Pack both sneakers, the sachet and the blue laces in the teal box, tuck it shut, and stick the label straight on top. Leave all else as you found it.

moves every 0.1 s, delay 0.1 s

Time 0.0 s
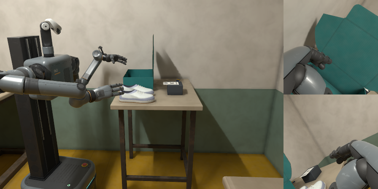C517 R456582551527524593594473480096t517487622i529606624m506607625r482607621e347551476 L450571716560532427422504437096t517513622i529394624m506393625r482393621e361625695

hold
R502501497500501500500
R510504483498507502500
R521509460494517505500
R530514431490527509500e490484503
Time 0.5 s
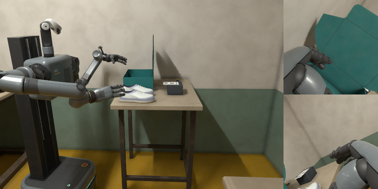C517 R460584545533527590593474474096t517487622i529606624m506607625r482607621e346551476 L451571716560532427422504437096t517513622i529394624m506393625r482393621e361625695

R530518401487535513500e487480505
R520519374485542517500
R500518356486545522500
R475511352489545525500
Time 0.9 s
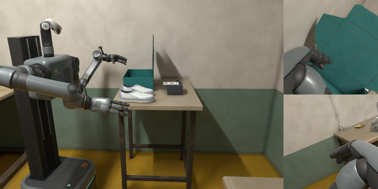C517 R469593491567556549566485426096t517487622i529606623m506607625r482607621e338540480 L451571716560532427422504437096t517513622i529394624m506393625r482393621e361625695

R450506358493542527500e475479512
R433499379499537526500e474484512
R425495402504533524500e475488512
R430494431506525518500e480490511
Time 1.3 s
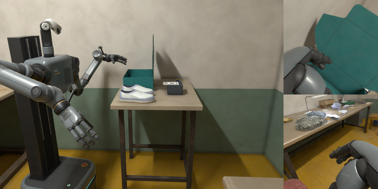C517 R445595442559579514525499403096t517487622i529606623m506607625r482607621e331534484 L451571716560532427422504437096t517513622i529394624m506393625r482393621e361625695

R446494457506517512500e485493508
R466495476505510507500
R486498491
hold
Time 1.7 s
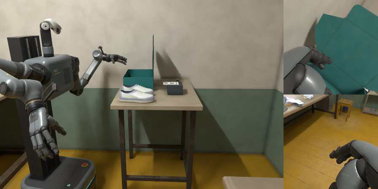C517 R424593426550586510503510401096t517487622i529606623m506607625r482607621e324530488 L450571715560532427422504437096t517513622i529394624m506393625r482393621e361625695

R501500500500500501500
hold
R500500500
R500498500 L500498500
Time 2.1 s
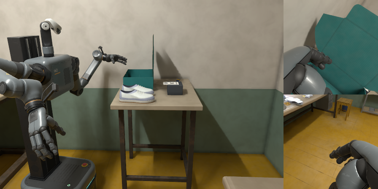C517 R425593426549587510503511401096t517487622i529606623m506607625r482607621e324531488 L450571716560532427422504437096t517513622i529394624m506393625r482393621e361625695

R500495500e500495500 L500495500e500495501
R500490500e500490500 L500491500e500491500
R500487500e500486500 L500487500e500486499
R500483500e500482500 L500483500e500482499
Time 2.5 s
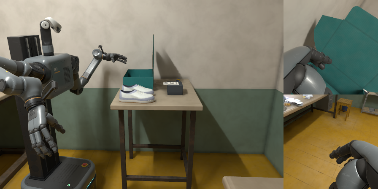C517 R425590426549587510503510401096t517487622i529606623m506607625r482607621e324529488 L451568716560532427422504437096t517513622i529394624m506393625r482393621e361623695

R500479500e500479500 L500479500e500479500
R500476500e499479500 L500476500e500478502
R500474500e499478501 L499474500e501477504
R500477500e499479501 L499477500e501479502
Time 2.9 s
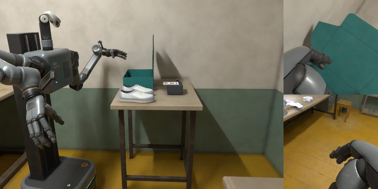C517 R425580426549587510503510401096t517487622i529606623m506607625r482607621e324520488 L451559715560532427422504437096t517513622i529394624m506393625r482393621e361615696

R500480500e500480500 L500479500e500480500
R500479500e499480500 L501479500e500479501
R500480500e500480500 L500480500e500480500
R500479500e500480500 L500480500e500480500
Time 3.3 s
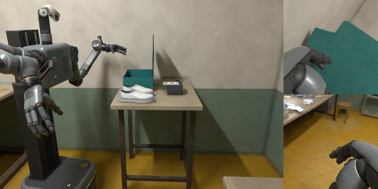C517 R425571426549587510502510401096t517487622i529606623m506607625r482607621e324511488 L451549715560533427422504437096t517513622i529394624m506393625r482393621e361605697

R500481501e500480500 L500481500e500480499
R500479500e500479500 L500479500e500479500
R500479500e500479500 L500479500e500479499
R500478500e500479500 L500478500e500479500
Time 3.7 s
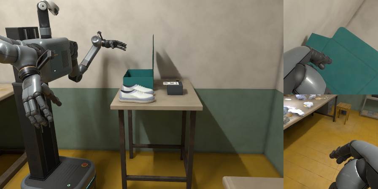C517 R425561426549587510502510401096t517487622i529606623m506607625r482607621e324500488 L451539715560532427422504437096t517513622i529394624m506393625r482393621e361594697

R500480500e500479500 L500480500e500479500
R500481500e500479500 L500481500e500480499
R500479500e500479500 L500480500e500479500
R500479500e500479500 L500479500e500479500
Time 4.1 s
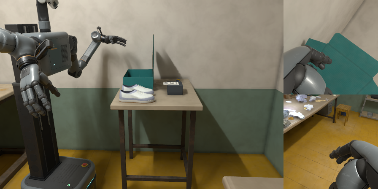C517 R425552426549587510503510401096t517487622i529606623m506607625r482607621e324491488 L451530715560532427422504437096t517513622i529394624m506393625r482393621e361585696

R500478500e500479500 L500478500e500479500
R500480500e500479500 L500480500e500479499
R500480500e500479500 L500479500e500479500
R500479500e500479500 L500479500e500479500
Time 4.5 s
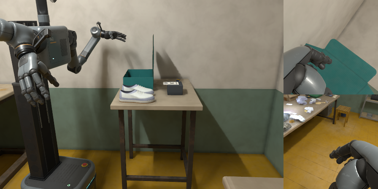C517 R425544426549587510503510401096t517487622i529606623m506607625r482607621e324484488 L451522715560532427422504437096t517513622i529394624m506393625r482393621e361578696

R500478500e500479500 L500479500e500479500
R500479500e500479500 L500480500e500479500
R500479500e500480500 L500479501e500479500
R500479500e500479500 L499478500e500479500
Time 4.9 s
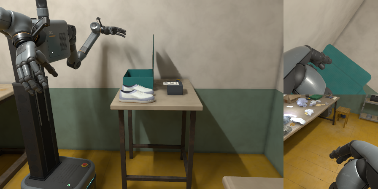C517 R425534426549587510503510401096t517487622i529606623m506607625r482607621e324473488 L451512716560532427422504437096t517513622i529394624m506393625r482393621e361567697

R500480500e500479500 L499479500e500479499
R500479500e500479500 L500479500e500479500
R500479500e500479500 L500479500e500479500
R500480500e500479500 L500481500e500480499
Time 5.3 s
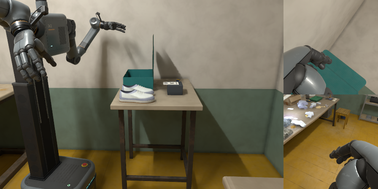C517 R425526426549587510503510401096t517487622i529606623m506607625r482607621e324466488 L450504715560532427422504437096t517513622i529394624m506393625r482393621e361560696

R500483500e500480500 L500484500e499481497
R500487500e501482499 L500487500e499484496
R500491500e500488500 L500491500e499489497
Re500494500 L500495500
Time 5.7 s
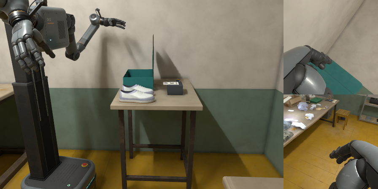C517 R425519426549587510503510401096t517487622i529606623m506607625r482607621e324458488 L450498716560532427422504437096t517513622i529394624m506393625r482393621e361552695

hold
hold
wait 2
L500499500
L502498499498500500500
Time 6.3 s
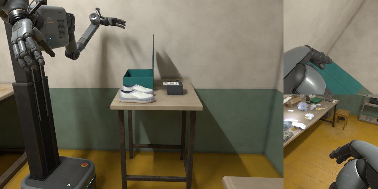C517 R425519426549587510503510401096t517487622i529606623m506607625r482607621e324456488 L450497716560532427422504437096t517513622i529394624m506393625r482393621e361551695

L504497497495500499500
L506496494492501499500e500501499
L508495492489501498500e499501499
L509493491486501498500e500501498
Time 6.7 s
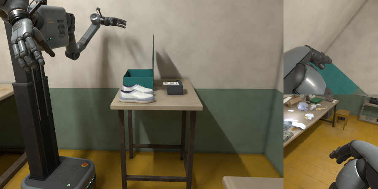C517 R425519426549587510503510401096t517487622i529606623m506607625r482607621e324456488 L453495713560523423422498438096t517513622i529394623m506393625r482393621e361551695

L510492489483502498500e502502498
L513491487479502498500e502502497
L514489486475503498500e502502497
L515488485472504499500e503502496
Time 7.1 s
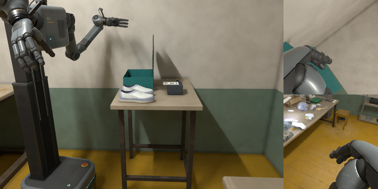C517 R425519426549587510503510401096t517487622i529606623m506607625r482607621e324456488 L457491708558502419420484442096t517513622i529394623m506393625r482393621e362552694

L515488485469504500500e503503496
L516488485466505501500e503503495
L517489486462507501500e503503494
L518490487459509503500e503503494
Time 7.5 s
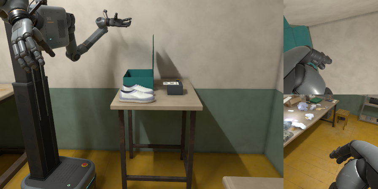C517 R425519426549587510503510401096t517487622i529606623m506607625r482607621e324456488 L463484702552464423417459463096t517513622i529394623m506393625r482393621e363553692

L518492487456510505500e503504494
L519494488453512507500e503504493
L520498489451513508500e503504492
L521503489449515510500e503504492
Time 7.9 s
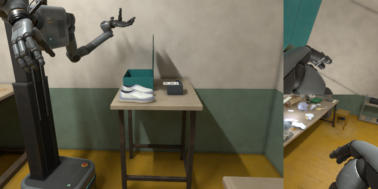C517 R425519426549587510503510401096t517487622i529606623m506607625r482607621e324456488 L471480697548425453420442511096t517513622i529394623m506393625r482393621e364554690

L522508488447517512500e502504492
L524513487445518514500e502504492
L526519484444519516500e503504492
L526524480443521517500e503504492
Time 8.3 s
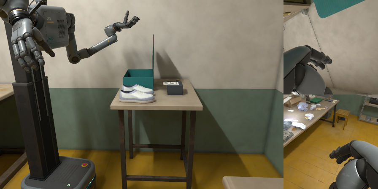C517 R425519426549587510503510401096t517487622i529606623m506607625r482607621e324456488 L481484694559420505441461571096t517513622i529394623m506393625r482393621e366556686

L526529475442522518500e502503491
L525534471442522520500e502502491
L523537465442523521500
L520540459442522521500
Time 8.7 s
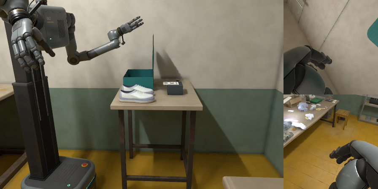C517 R425519426549587510502510401096t517487622i529606623m506607625r482607621e324456488 L493499683586462535472524593096t517513622i529394623m506393625r482393621e367558682

L518542454442520523500
L514543456445514525500
L509541465453505525500e500502495
L503537475462497524500e499501497
